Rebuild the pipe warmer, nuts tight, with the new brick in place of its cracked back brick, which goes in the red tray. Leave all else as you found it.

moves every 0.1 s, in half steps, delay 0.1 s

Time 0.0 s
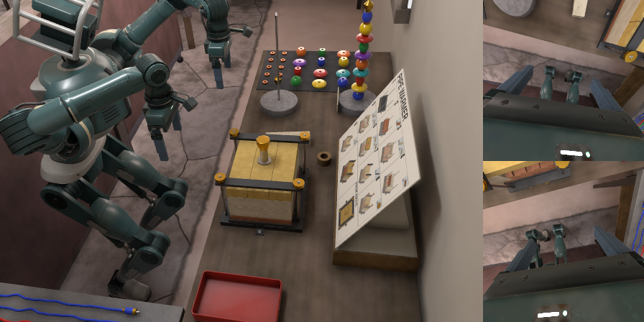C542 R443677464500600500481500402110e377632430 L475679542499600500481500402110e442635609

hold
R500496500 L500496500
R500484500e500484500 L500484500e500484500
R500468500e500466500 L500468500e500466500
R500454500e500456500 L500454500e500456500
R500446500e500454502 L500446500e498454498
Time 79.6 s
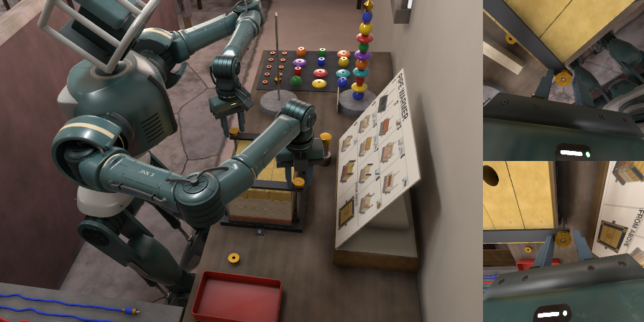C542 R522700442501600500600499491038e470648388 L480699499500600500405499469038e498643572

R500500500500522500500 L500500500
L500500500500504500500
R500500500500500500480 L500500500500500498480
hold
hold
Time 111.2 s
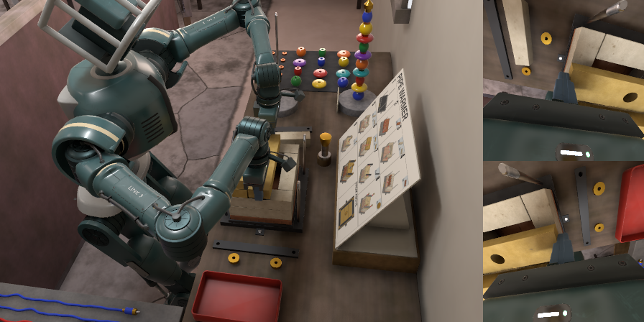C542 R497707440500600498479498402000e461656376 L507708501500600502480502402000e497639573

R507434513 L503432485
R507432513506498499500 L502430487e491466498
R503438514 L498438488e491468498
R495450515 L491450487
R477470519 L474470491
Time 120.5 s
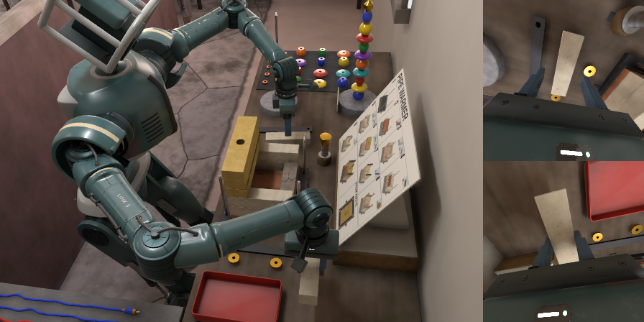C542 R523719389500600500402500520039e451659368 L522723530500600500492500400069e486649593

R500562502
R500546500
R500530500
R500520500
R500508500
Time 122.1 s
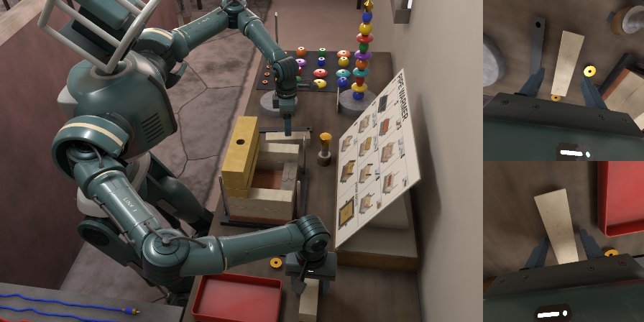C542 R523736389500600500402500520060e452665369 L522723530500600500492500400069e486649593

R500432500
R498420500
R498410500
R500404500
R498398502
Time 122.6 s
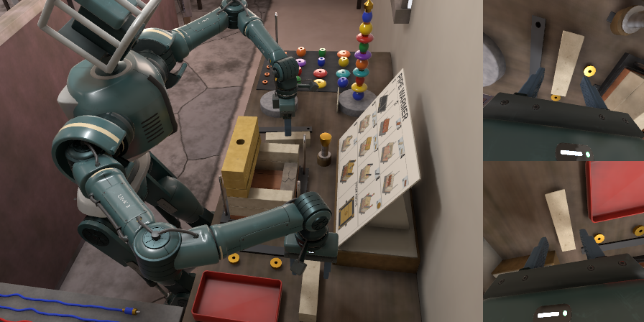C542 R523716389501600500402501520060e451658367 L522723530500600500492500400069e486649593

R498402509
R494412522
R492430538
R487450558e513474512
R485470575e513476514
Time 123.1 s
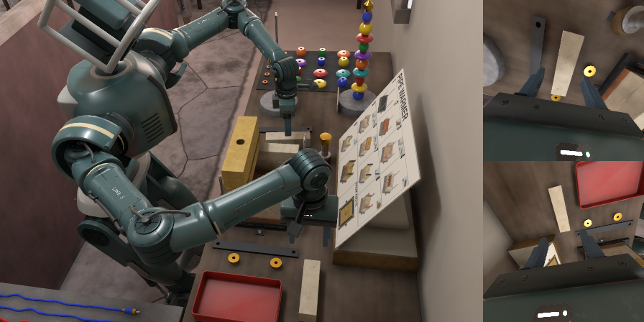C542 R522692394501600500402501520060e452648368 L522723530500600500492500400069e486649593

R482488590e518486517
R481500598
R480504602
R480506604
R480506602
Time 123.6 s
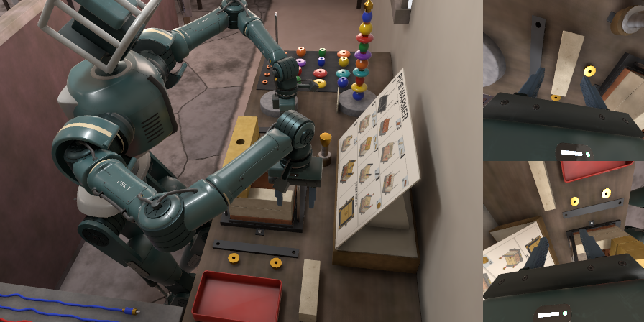C542 R517688418501600500402501520060e457645374 L522723530500600500492500400069e486649593

R486504603
R493502604
R501502604
R511502604
R515506595
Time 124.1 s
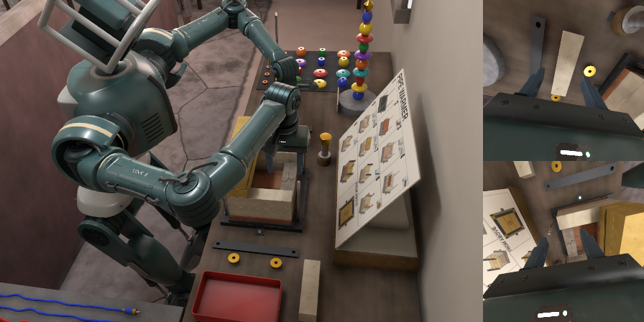C542 R514689447501600500402501520060e469644387 L522723530500600500492500400069e486649593

R516514580
R514528560
R509546543
R505554525500500500500
R504552509
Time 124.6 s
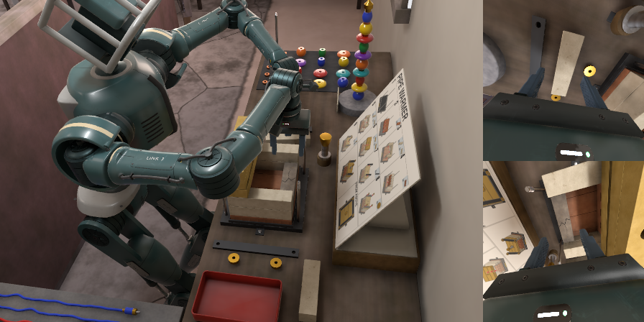C542 R518695467500600500402500520060e477646403 L522723530500600500492500400069e486649593

R500536502
R500516500
hold
hold
R500522498 L500512498500498500493
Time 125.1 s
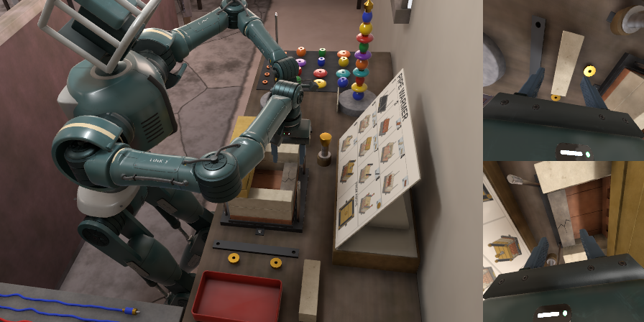C542 R518703468501600500402501520060e478650404 L522723530500600500492500400069e486649593

R500546498 L499522496500498500491
R502560498 L499530496
R500562498 L500532498
R500558500 L500534500
R500552500 L500534500
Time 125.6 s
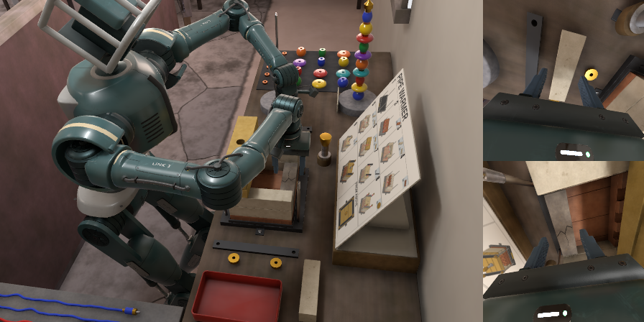C542 R518715468500600500402500520060e478656404 L522729529500600500493500400060e487651592

R500546500 L500530500
R500538500 L500524500
R500524500 L500514500
hold
hold
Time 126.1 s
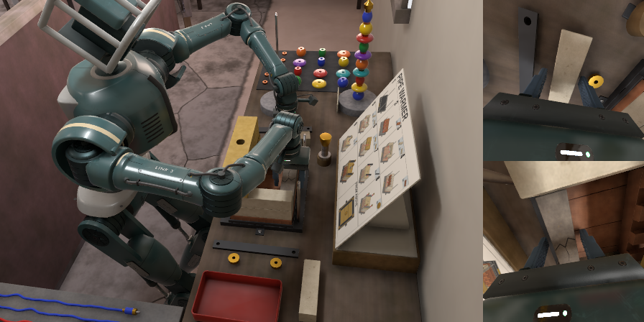C542 R518726467500600500402500520060e478662405 L522736529500600500493500400060e488654591

R500498500500500500465 L500498500500500500465
hold
L500500500
hold
hold
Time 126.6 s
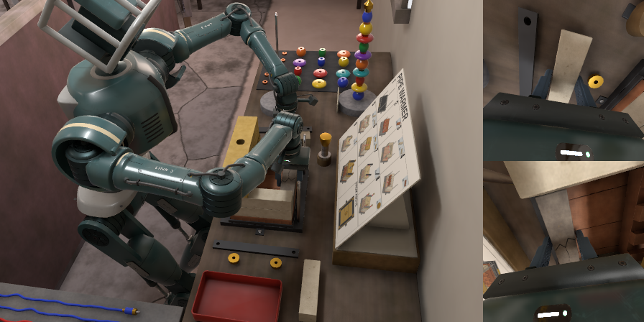C542 R518726467500600500402500520042e478662405 L522736529500600500493500400040e488654591

hold
hold
hold
R500480500
R500456500
R500440500
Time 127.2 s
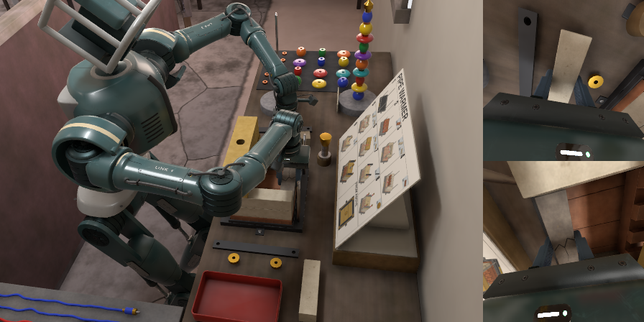C542 R518723468500600500402501520039e478661405 L522736529500600500493500400039e488654591

R500436500e502482498 L500496500e504492497
R500434500e500462498 L500478500e501492496
R500434500e500452498 L500454498e495480503
R498428500e498456500 L500432500500500500500
R498428498 L498420498
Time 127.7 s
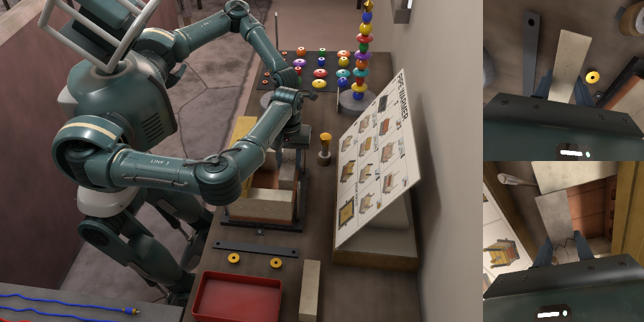C542 R518705468500600500402501520039e478652404 L521730529500600500493500400039e487652592

R499430494 L496410493
R497436486 L498402488
R494456469 L497396484500498500500
R490474449 L497396476500492500500e502456487
R483488426500498500500 L499410464500472500500e511454473
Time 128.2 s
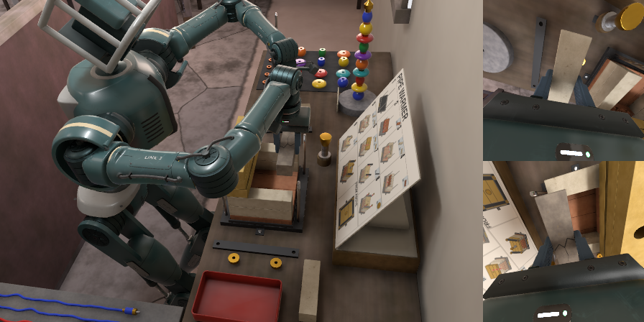C542 R517690463500600500402501521039e476643402 L521704526500600500494500400039e485643593

R479496408500494500500 L500428451500448500500e521462461
R472500402500486500500 L501452436498424502500e526464450
R465502401500474500500 L502470428498408500500
R460504402500458500500 L503486424500400500500
R454506405500444502500 L502494420498400500500
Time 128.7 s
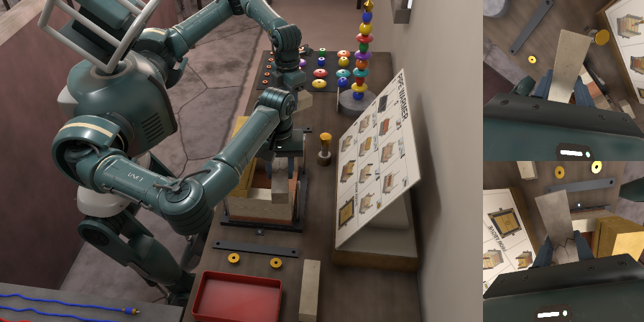C542 R510689437501600500400501505039e464645381 L521689511500600501555501417039e491632581

R449508408498436502500 L500498408498404498500e527476423
R447508411498430500500 L496500399498414498500e525474411
R445506411500428500500 L489500394498440500500e522480406
R445508411500428500500 L485500395498464500500
R445508411498426500500 L483506406500484498500
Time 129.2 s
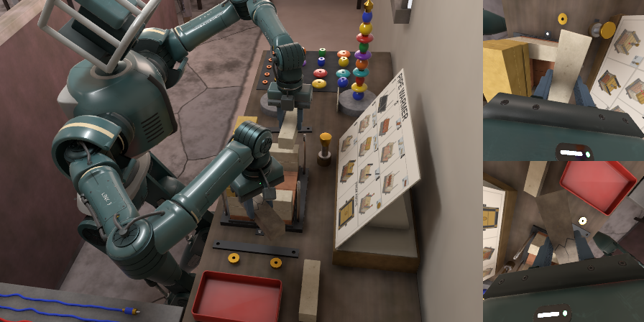C542 R495692412501600501417501445039e444649363 L520689484499600500597501475039e498626559

R447510413498426500500 L484518422
R451522418500432500500 L488536443
R454536424500438500500 L492550463498500500500
R463550440498450500500 L496554482
R475560458498464500500 L499546496
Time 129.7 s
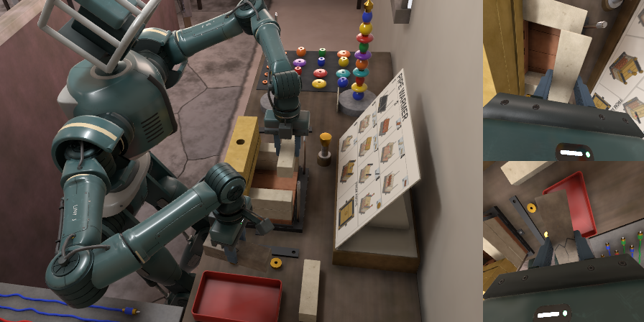C542 R482698390501600501465501406039e419653353 L517698468500600500598500480039e501629541

R487570474498478500500 L500526502
R491574484500488500500 L500508502
R494566493500494500500
R500550498
R502526502
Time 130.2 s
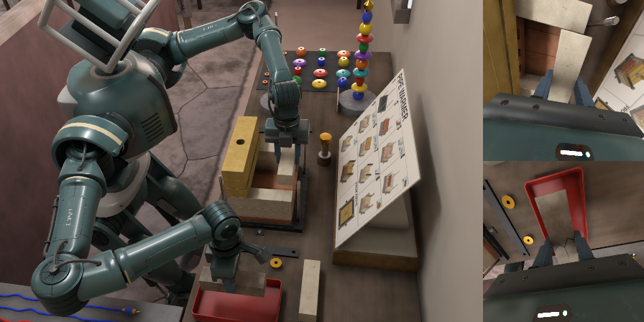C542 R479717385500600500480500402039e410657352 L516703468500600500598500480039e502632540

R500508502
hold
hold
R502516500500502500500e504496499
R504536501
R506548501
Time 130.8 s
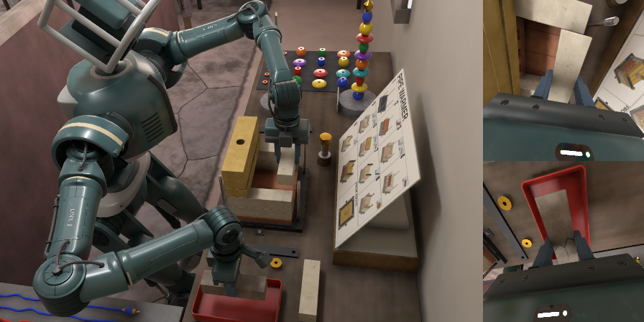C542 R479721385500600500480500402039e411658352 L517703468500600500598500480039e502632540

R502550500
R500544500
R500538500
R500526500
R500516500
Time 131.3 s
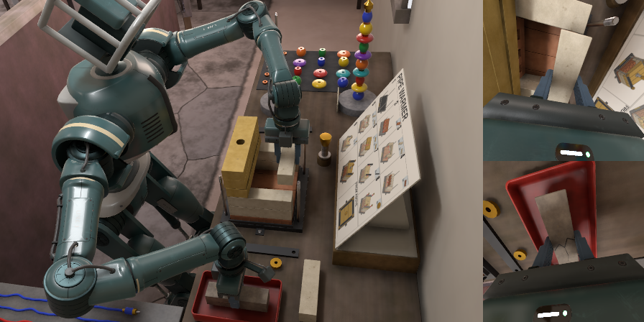C542 R480733385500600500479500402039e414661353 L517703468500600500598500480039e502632540

R500508500
hold
hold
L500508500
L500516502
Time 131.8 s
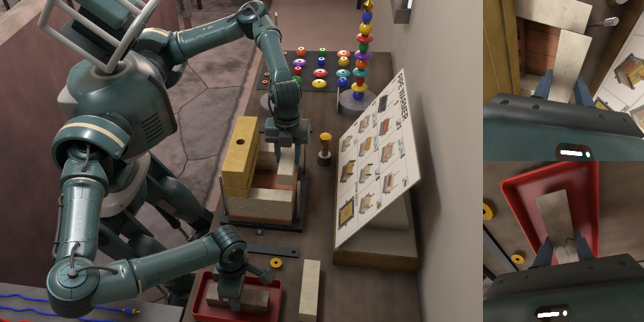C542 R480735385500600500480500402039e414661353 L516703468500600500598500480039e502633540

L500518502500498500500
L502514500
L500512500e500498498
L500512500
hold
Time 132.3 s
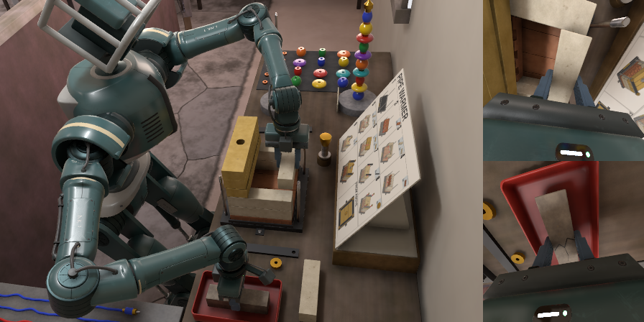C542 R480735385500600500480500402039e414661353 L516708468500600500598500480039e503634540

hold
hold
L500516500
L500532500
L500540500
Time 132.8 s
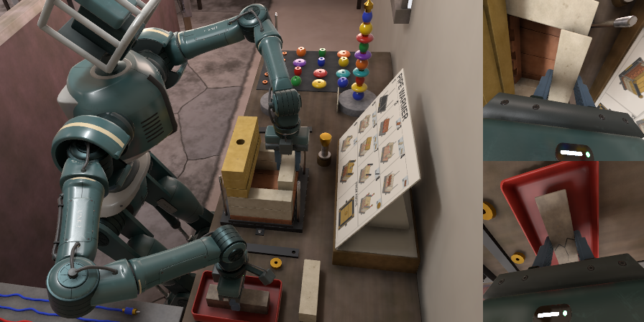C542 R480735385500600500480500402039e414661353 L516711468500600500598500480039e503635540

L502540500
L500542500
L500542500
L500536500
L500528502
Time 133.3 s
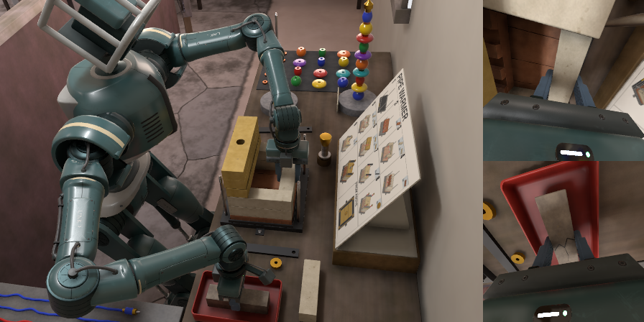C542 R480735385500600500480500402039e414661353 L516722468500600500598500480039e504641538

L502522502
L502514502502500500500
L500506500
hold
L500502500
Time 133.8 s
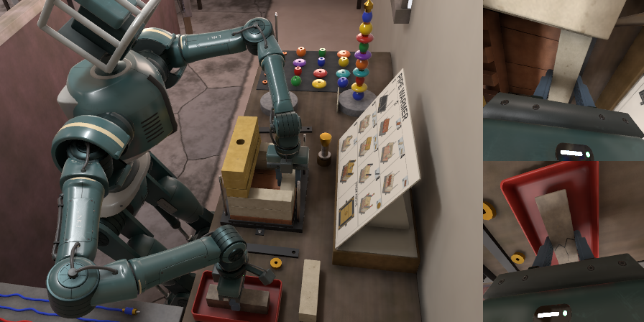C542 R480735385500600500480500402039e414661353 L517726468500600501598500481039e504644537

hold
R500500500500500500500 L500500500500500500500
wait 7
R500498500500500500517 L500498500500500500521
R500500500 L500500500
hold
hold
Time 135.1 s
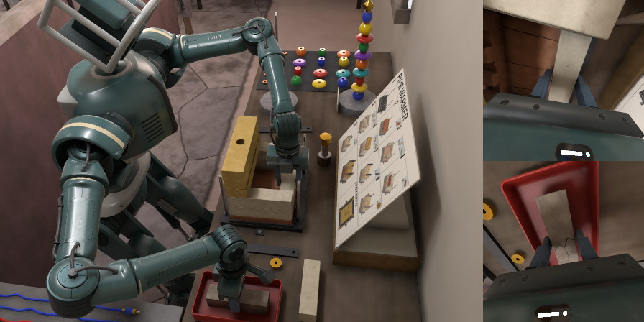C542 R480735385500600500480500402052e414661353 L517726468500600501598500480049e504643537

hold
R500488500 L500488500498500500500
R500470500 L500468500
R500452500500502500500 L500450500498500500500
R504442501500506500500 L500440500
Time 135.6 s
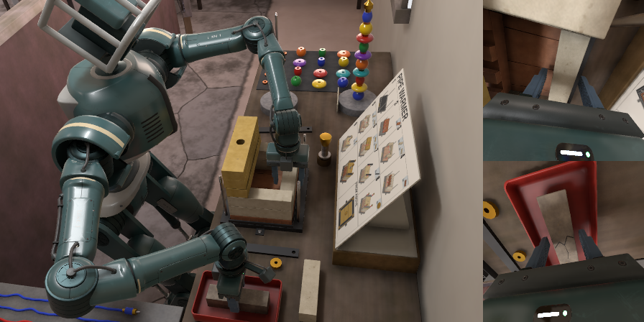C542 R480732385500600500480500402056e414660353 L517723468500600500598500480060e504642538

R515448503500516500500 L500436500
R529462504502532500504 L500434500
R552478504502552500500 L500432500
R571492506500572502505 L500428500
R586500509500586502500 L501430504
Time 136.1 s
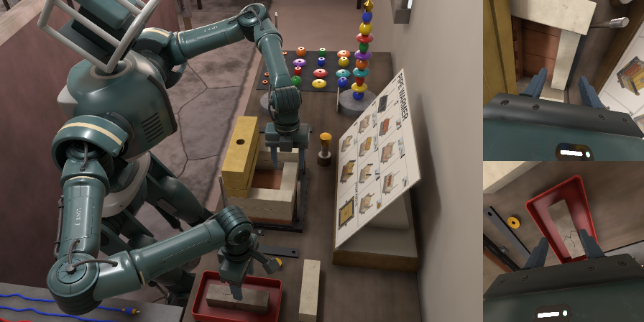C542 R486720385501600500456501410060e418659353 L517705468500600500598500480060e502634540

R591502508500594500503e583504526 L502434510
R593500507500598500500e580504531 L505446524
R594500509500596500503e579506537 L508466541
R586502509500588500500e575504540 L513484565500502500500
R575502507500576498500 L518496588500504500491e487496578
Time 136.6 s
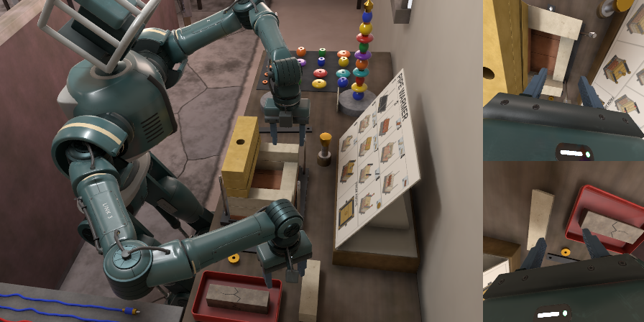C542 R511720388499600501403500476070e441661361 L518690473500600500598500480060e500627546

R554506505500556498500 L515500601500516500500
R531514502498532498500 L509500604502534500478
R512516500498514498500 L501500604502556500500
R504510499 L494500599502574502481
R500502500 L490500592502584502500e467522580
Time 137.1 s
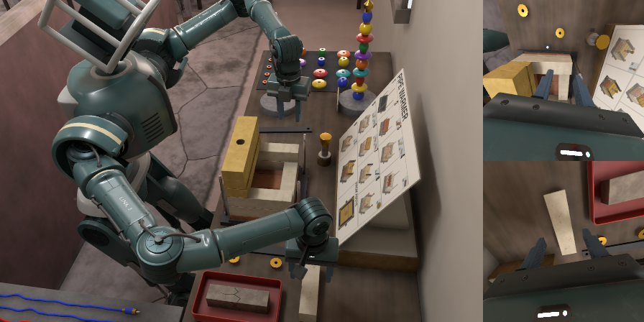C542 R523723389500600500402500521070e451662368 L521689500500600499590499456038e495629571

R500500500500500500500 L487500584502588500481e464520573
L486500580502588500500e461520567
L486500580502590500485e458522564
L486500572502582500500e459524557
L488502562502568502500e464518544
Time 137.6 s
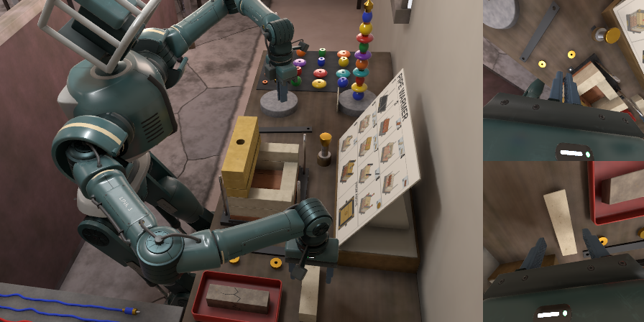C542 R523723389500600500402500521070e451662368 L517689523500600500529499404001e484635591

L494502540502544502500
L497500515500518500500
hold
hold
R500502500500500500491 L502500500
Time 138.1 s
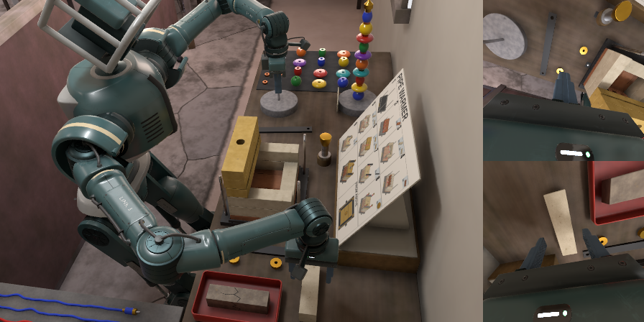C542 R523723389500600500402500521070e451662368 L515689532500600499494499400000e479638598

R500516498
R499532496500500500490 L500500500
R499542496
R500544498
R500542500
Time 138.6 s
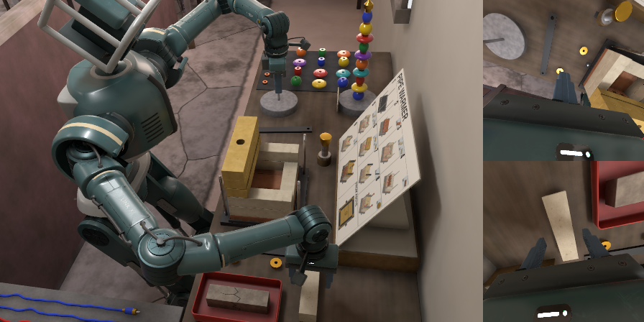C542 R523729388500600500402500521067e451664368 L515689532500600500495500400000e479638598

R500534500
R500520500
hold
hold
R500500500500500500465
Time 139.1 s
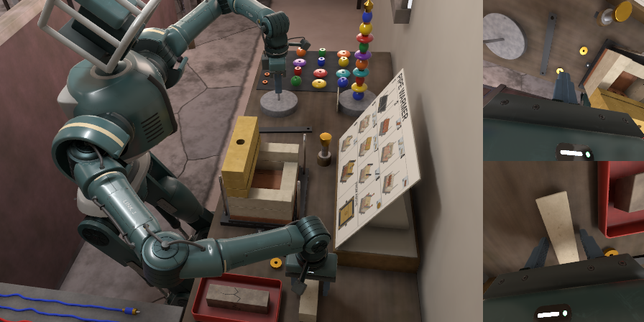C542 R523736388500600500402500521060e452668369 L515689532500600500495500400000e479638598

hold
hold
hold
hold
hold
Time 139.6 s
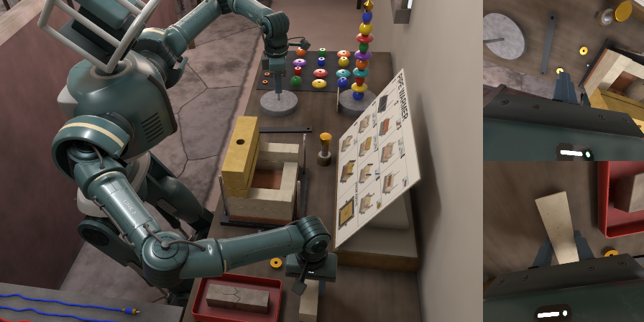C542 R523736388500600500402500521040e452668369 L515689532500600500495500400000e479638598

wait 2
R500478500
R500454500
R500434500
R500424500
R500412500
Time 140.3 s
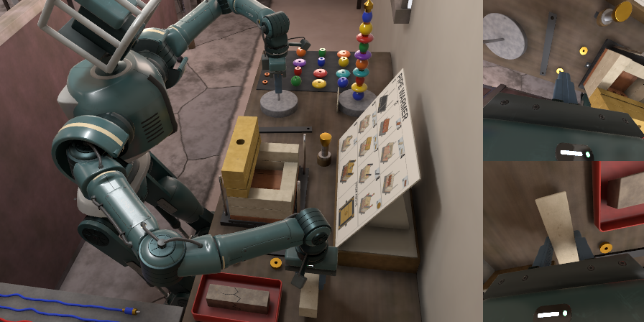C542 R523728388500600500402500521039e451664368 L515689532500600500495500400000e479638598

R498404502500498500500
R498398502
R499398504
R497408515
R494420530
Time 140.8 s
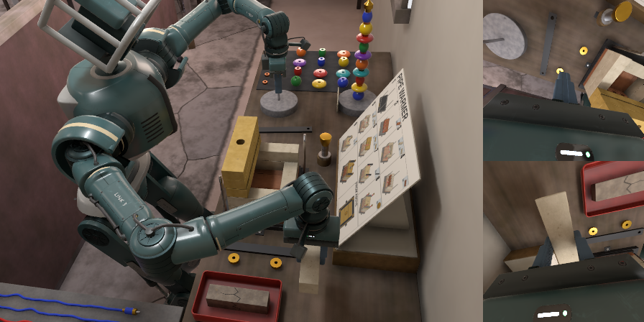C542 R523702389501600500402501520039e451654367 L515689532500600500495500400000e479638598

R490440549
R487460568
R484480583
R481494598e522490520
R480502602
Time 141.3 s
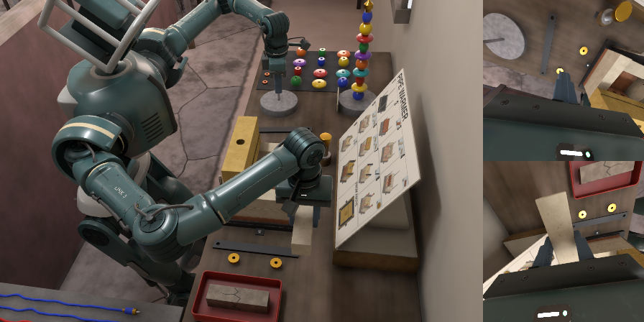C542 R520688404501600500402501520039e454649370 L515689532500600500495500400000e479638598

R480504602
R480504602
R482504604
R489502604
R497502605500502502500
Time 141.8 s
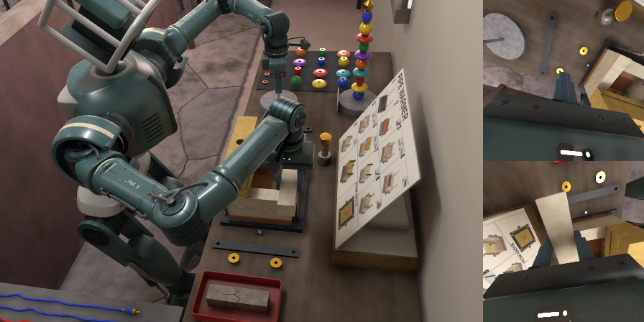C542 R515689432501600500402501520039e463648379 L515689532500600500495500400000e479638598

R507500603
R515502601
R516508591
R515520572
R510538551
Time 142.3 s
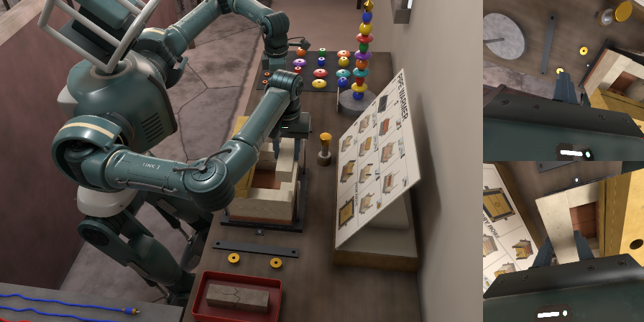C542 R517690459500600499402500521039e475647398 L515689532500600500495500400000e479638598

R507550533
R505552515
R503544504
R500524500
hold
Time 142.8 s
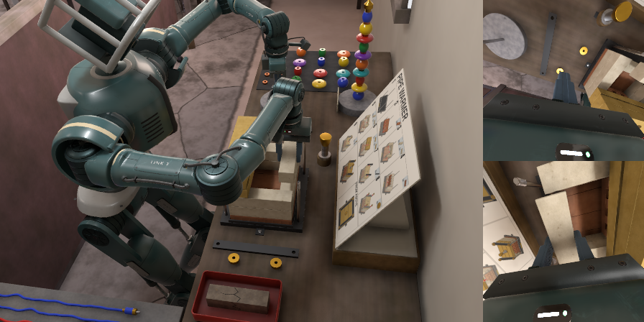C542 R519702467500600500402500521039e478653404 L516689532500600500495500400000e479638598

R500498500
hold
R500500500
R498508498
R495516497
R498516498
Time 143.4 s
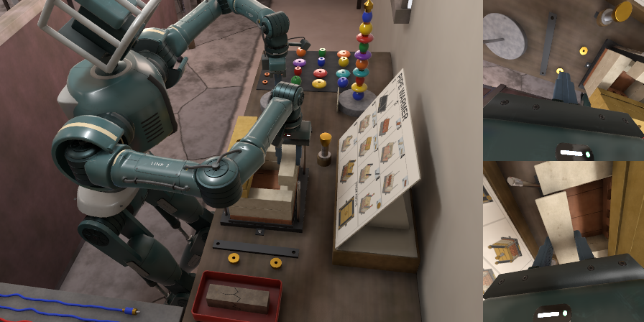C542 R518704467500600500402500521039e478654404 L515689532500600500495500400000e479638598

R498514498500498500500
R498514498
R500512500
R500506500
hold
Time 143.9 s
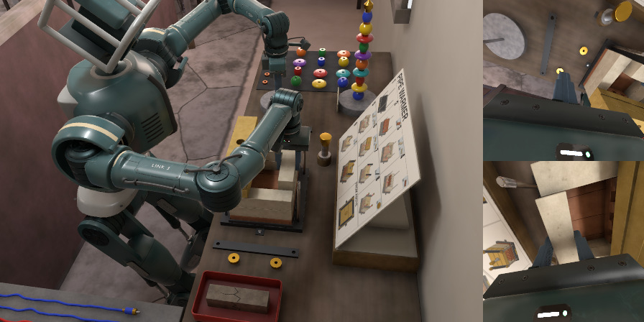C542 R518708467500600500402500520039e478656403 L515689532500600500495500400000e479638598

R500500500
hold
R500502500
R500514500
R500528500
R500532500
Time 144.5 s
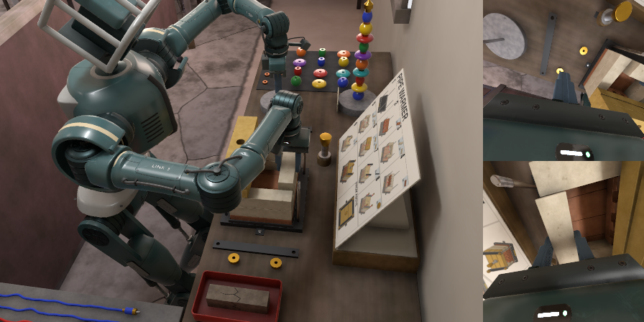C542 R518711467500600500402500520039e478657403 L515689532500600500495500400000e479638598

R500528500
R500520500
R500514500500502500500
hold
R500504500
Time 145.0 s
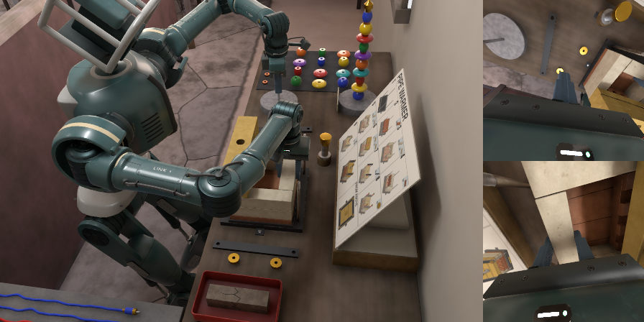C542 R518716467501600500402500521039e477660403 L515689532500600500495500400000e479638598

hold
hold
R500500500500500500500
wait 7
R500500500500500500521
hold
hold
hold
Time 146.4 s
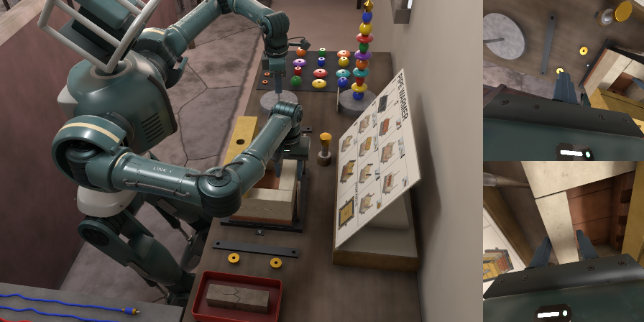C542 R518716467501600500402501521053e477660403 L515689532500600500495500400000e479638598

R500496500
R500480500
R498460500
R498446500
R500436500 L497500496
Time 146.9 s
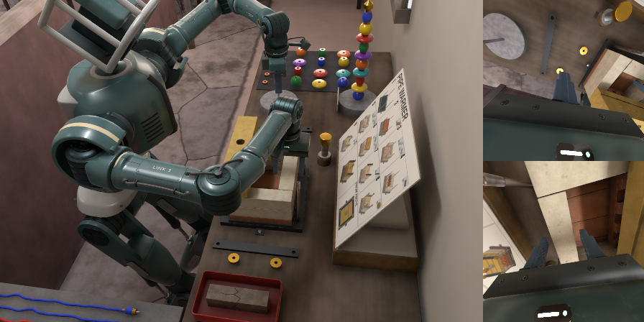C542 R518712467501600500402500521060e478658403 L515689532500600500495500400000e479638598

R500428500 L487502484
R499424496500498500497 L473502467
R496434489500494500500 L459502449
R493450475500490500500 L448504437
R486470454500480500493 L443506432
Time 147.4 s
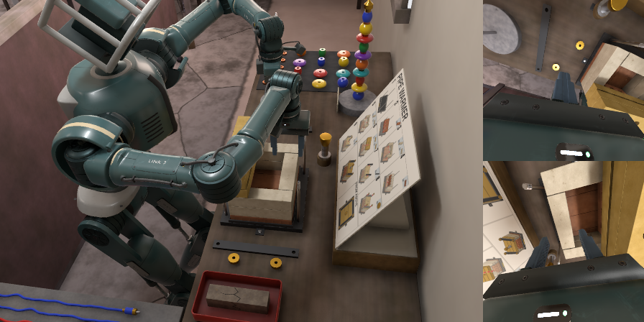C542 R518693466501600500402501519057e477648403 L510690525500600500495500400000e481637595

R482482432500472500483 L444508434e528478458
R476492415500464500500 L450510445
R471498406498458500488 L457510458
R464500412498450502500 L463510469
R454500426500442502486 L473508477
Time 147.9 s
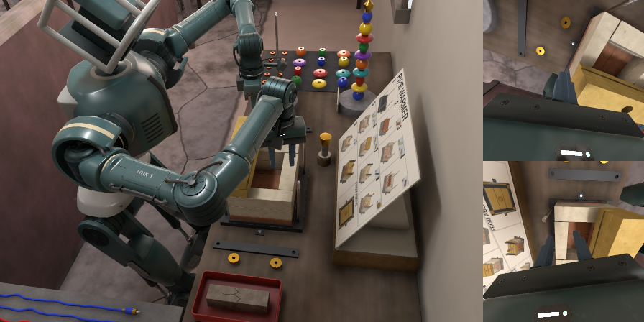C542 R512689447501600500400501490032e469648387 L496692510500600500495500400000e488632585

R440504447500428500500 L485506489
R428506466498416500487
R419508484498410500500
R416510499498412500491
R426514515498430502500e482506483
